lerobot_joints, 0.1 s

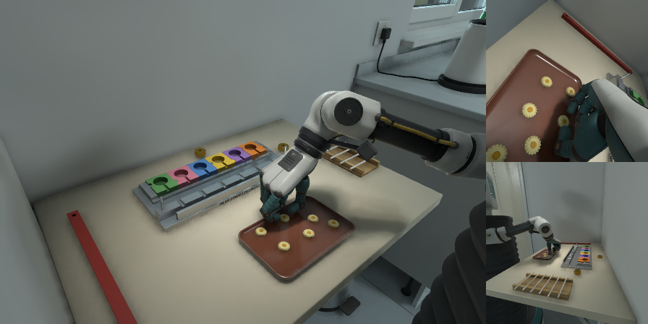R joints -4 11 110 36 -78 -41, 391 -204 9, 0 0 -100, 69 72 0, 11, tips 17 28 107, 17 66 108, 6 43 74, -10 40 66, -21 39 60. Torso joints 426. Base. Camera 370 268 425, 18 -83 -53, -97 -23 2
{"j1.pos": -3.6, "j2.pos": 11.4, "j3.pos": 110.4, "j4.pos": 36.1, "j5.pos": -77.9, "j6.pos": -41.0, "grip.pos": 12, "thumb_x.pos": 17.0, "thumb_y.pos": 28.3, "thumb_z.pos": 106.7, "index_x.pos": 17.4, "index_y.pos": 65.7, "index_z.pos": 107.9, "middle_x.pos": 6.2, "middle_y.pos": 43.5, "middle_z.pos": 74.3, "ring_x.pos": -9.7, "ring_y.pos": 40.5, "ring_z.pos": 65.9, "little_x.pos": -21.4, "little_y.pos": 39.1, "little_z.pos": 59.5, "t1.pos": 425.8, "forward.pos": 0.0, "left.pos": 0.0, "turn_left.pos": 0.0}

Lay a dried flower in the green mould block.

{"j1.pos": -3.7, "j2.pos": 11.2, "j3.pos": 109.4, "j4.pos": 36.0, "j5.pos": -77.0, "j6.pos": -41.7, "grip.pos": 9, "thumb_x.pos": 16.9, "thumb_y.pos": 28.3, "thumb_z.pos": 106.7, "index_x.pos": 18.4, "index_y.pos": 60.7, "index_z.pos": 107.9, "middle_x.pos": 6.2, "middle_y.pos": 43.5, "middle_z.pos": 74.5, "ring_x.pos": -9.7, "ring_y.pos": 40.5, "ring_z.pos": 65.9, "little_x.pos": -21.1, "little_y.pos": 39.4, "little_z.pos": 58.8, "t1.pos": 425.8, "forward.pos": 0.2, "left.pos": 0.1, "turn_left.pos": 0.0}
